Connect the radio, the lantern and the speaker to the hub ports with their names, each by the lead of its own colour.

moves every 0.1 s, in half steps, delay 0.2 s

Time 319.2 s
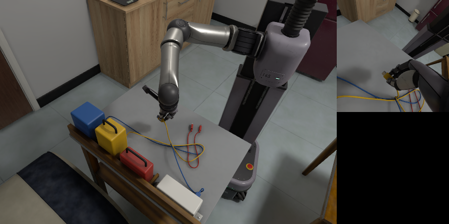C547 R505668398460591487557536574004t512539603i517556607m502554608r492534555e518603454

R531502446462428513500
R539504444461426509500
R543506444462426505500
R543506446462428501500
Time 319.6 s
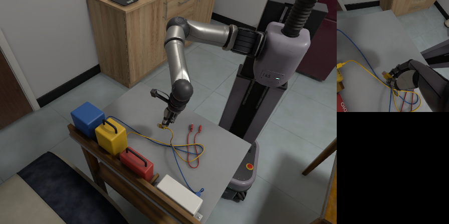C547 R508669389465581453520556581004t512539603i517556607m502554608r492534555e517603460

R542508448461428497500
R540510452460428493500
R541514456463426488500
R539518459465426484500
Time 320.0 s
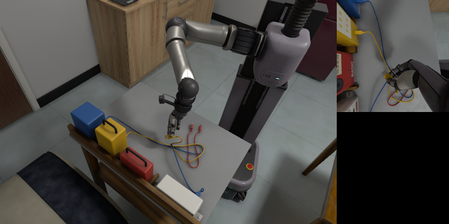C547 R516670379491567426487573567004t512539603i517556607m502554608r492534555e517606465

R539522459466428480500
R537526457468430477500
R540528448472438479500
R544532438478446481500
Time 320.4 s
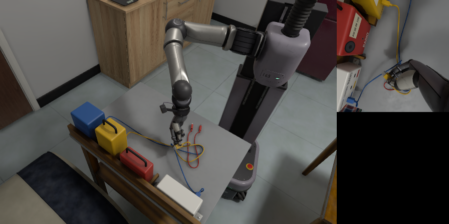C547 R524672371531550419471586542004t512539603i517556607m502554608r492534555e516609468

R547536421485460484500
R547538409490472488500
R539534408495482493500
R528526418495488495500
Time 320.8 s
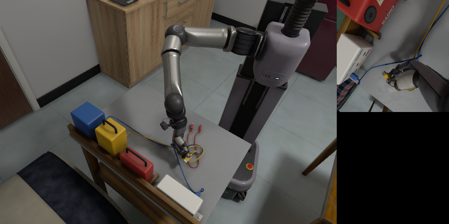C547 R532677360559535427471593522004t512539603i517556607m502554608r492534555e516611459

R517516446
R507506472
hold
hold
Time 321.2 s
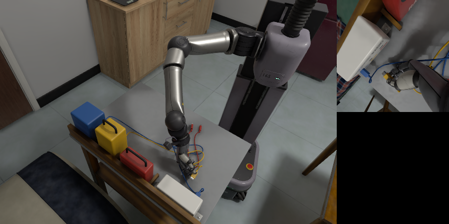C547 R537682348565532431473595518004t512539603i517556607m502554608r492534555e519614443

hold
R495502495493502495500
R487506486484504491500
R480510479477506486500
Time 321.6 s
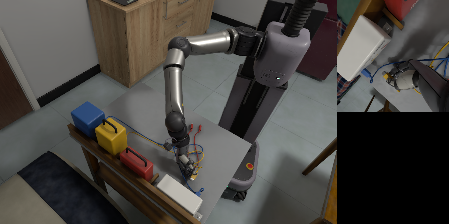C547 R536682347565531431473595517004t512539603i517556607m502554608r492534555e520615442

R475508476475506486500
R477506476482504489500
R480504477488504492500
R487500482493502497500
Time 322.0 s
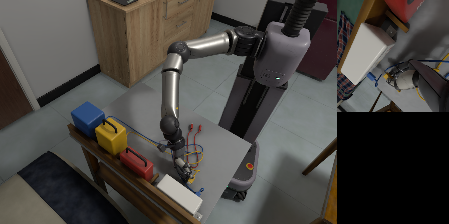C547 R533683344565518426481598507004t512539603i517556607m502554608r492534555e520620443

R492500489
R497498494
hold
hold
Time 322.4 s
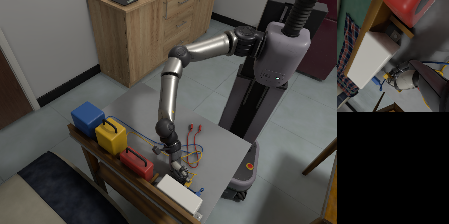C547 R530683341565513425483599503004t512539603i517556607m502554608r492534555e521623441

hold
R500498498
R497498494500500498500
R494498491
R496500490
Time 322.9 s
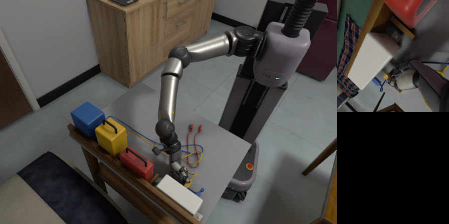C547 R530683340564513425483598503004t512539603i517556607m502554608r492534555e521624441

R494500491
R497498492
hold
hold
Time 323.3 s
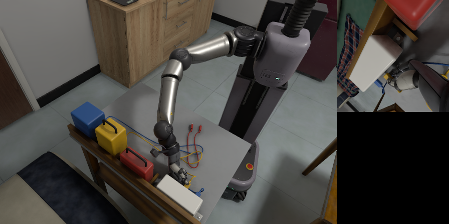C547 R529684339565513425484599503004t512539603i517556606m502554608r492534555e521625439

R499498496
hold
hold
hold
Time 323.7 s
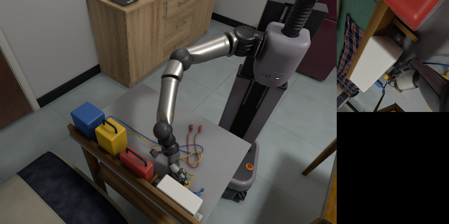C547 R529684339565513425484599503004t511539603i517556606m502554608r492534555e522625438

R500498498495500497500
R500496498495500495500
R498496498498500500500
R497494496506502509500
R499494496504504510500
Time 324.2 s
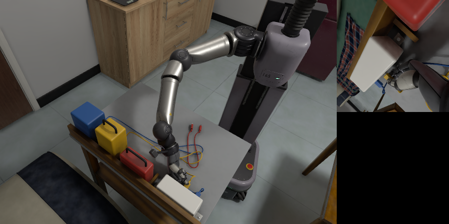C547 R529684339565511425486599502004t511539603i517556606m502554608r492534555e522626439

R499496494500504502500
R499498496498504498500
hold
hold
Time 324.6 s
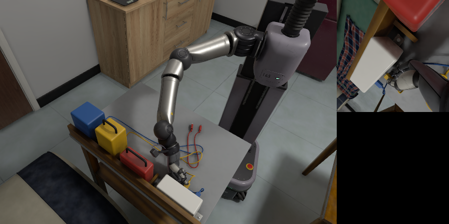C547 R529683338564514424483598504004t511539603i517556606m502554608r492534555e522624438

hold
R501498496495504495500
R501500496492506489500
R501498496493508493500
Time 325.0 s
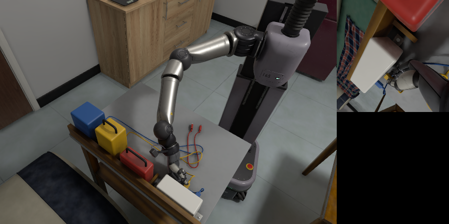C547 R528683338563513424484599503004t511539603i517556606m502554608r492534555e522624439

R499496494498508498500
R499496492500508502500
hold
R499496492498506500500
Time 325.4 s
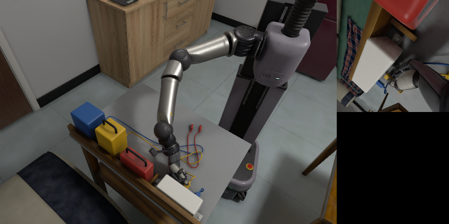C547 R529683338561509421487599501004t511539603i517556606m502554608r492534555e521626440

hold
hold
hold
R497496494501496504500
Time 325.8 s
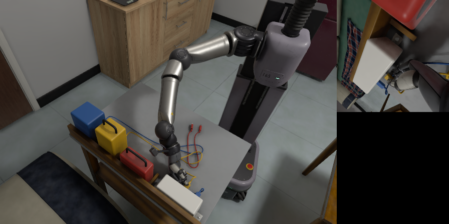C547 R529683338559509420487599502004t510539603i517556606m502554608r492534555e521625440

R495496495503492506500
R495496495501492504500
R495498493498496500500
hold
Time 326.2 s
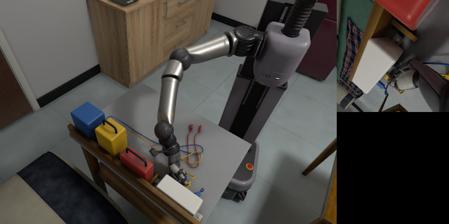C547 R528683338561511422486599503004t510539603i517556606m502554608r492534555e522625439

R497498494498500498500
hold
hold
R502496498
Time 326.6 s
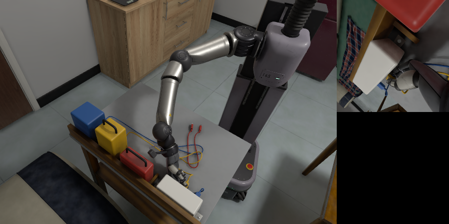C547 R528684337562510422487599502004t511538603i517556606m502554608r492534555e522626438

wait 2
R504496497499508504500
R506496499499516506500
R506496499497524509500
R508498499497524507500
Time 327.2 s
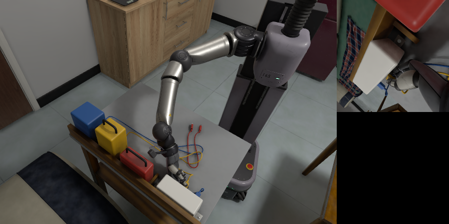C547 R528684337562510422486599502004t511538603i517556606m502554608r492534555e522626438

R506498497499524506500
R506498497501520504500
hold
hold
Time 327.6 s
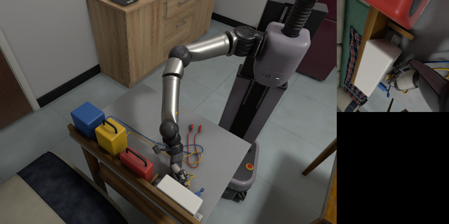C547 R528684337551512415483598503004t511538603i517556606m502554608r492534555e521622441

R500496498498502500500
hold
hold
hold
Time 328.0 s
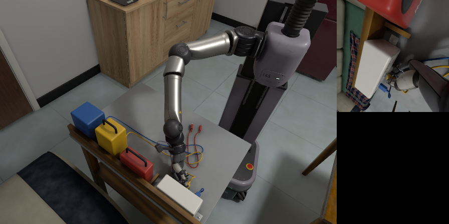C547 R529684337546512412482598505004t511538603i517556606m502554608r492534555e520620440

R499498496497500496500
hold
R499498496500500502500
R499496496505502507500
